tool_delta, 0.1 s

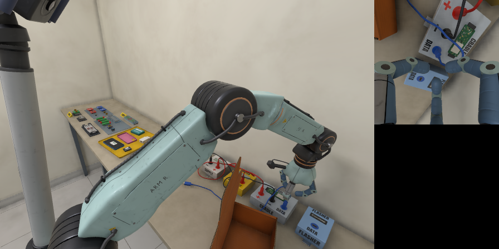R 374 505 485, 1 99 10, 75 -8 65, 27, tips 0 -21 133, 20 12 133, -18 10 132. Base. Camera 629, 0 43 90, 100 -1 0

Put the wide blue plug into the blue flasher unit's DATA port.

R518506451499502495499t500500500i499498500m500500500
